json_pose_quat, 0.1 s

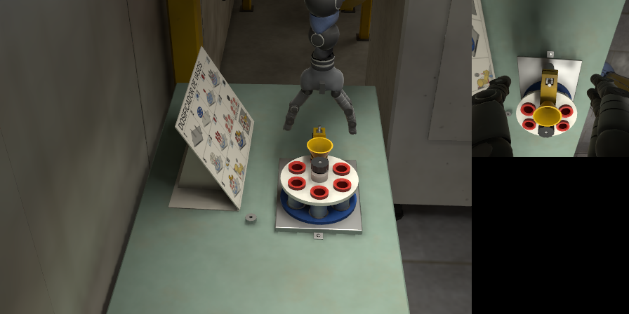R 631 -273 976, -1 2 -100, -100 -9 1, 151, tips 0 -88 178, 15 86 179, -15 86 179. Base. Camera 567 1258 2009, 15 -79 -60, -99 -17 -3
{"arm": {"position": [0.631, -0.273, 0.976], "rotation": [0.004, -0.737, 0.675, 0.012], "gripper": 0.151, "thumb": [0.000, -0.088, 0.178], "index": [0.015, 0.086, 0.179], "middle": [-0.015, 0.086, 0.179]}, "base": [0.000, 0.000, 0.000]}

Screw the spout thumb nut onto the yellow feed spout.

{"arm": {"position": [0.632, -0.273, 0.976], "gripper": 0.152, "thumb": [0.000, -0.092, 0.176], "index": [0.015, 0.090, 0.178], "middle": [-0.015, 0.090, 0.178]}}
